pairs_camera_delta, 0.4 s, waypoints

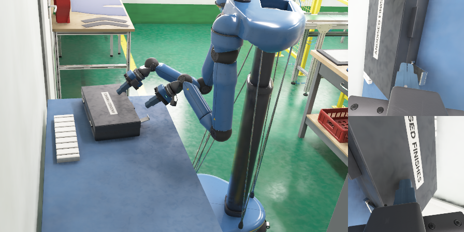R -290 -130 2175, -77 63 8, -55 -60 -59, 0. L -131 -57 2069, -82 50 26, 55 60 59, 0. Base. Camera 1102, 8 -86 -50

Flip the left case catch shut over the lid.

R: position x=-1 y=+8 z=+4 rotation rx=-0.1 ry=+0.2 rz=+0.0 | L: position x=+34 y=+19 z=+0 rotation rx=-9.5 ry=-3.2 rz=+7.3 grip=+5 | base forward=+0 left=+0 turn_left=+0.0
